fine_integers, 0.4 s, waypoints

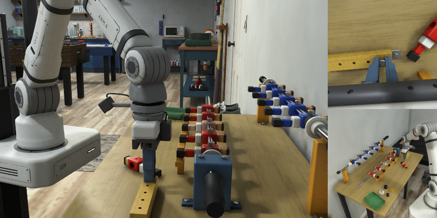R 545 -237 36, 1 1 -100, -26 97 0, 11. Camera 815 -848 331, -36 91 -23, 93 37 0
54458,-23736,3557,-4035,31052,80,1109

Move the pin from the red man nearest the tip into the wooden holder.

54480,-23739,3891,-3965,31067,78,2283
